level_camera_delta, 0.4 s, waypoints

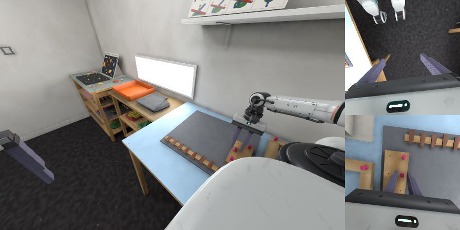R 334 478 394, -14 98 -15, -74 0 67, 32. L -331 263 84, 0 100 0, -71 0 -71, 128. Base. Head -45 35. Camera 1351, 0 57 82, 100 0 0

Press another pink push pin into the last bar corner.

R500525501 B500500500 E500500
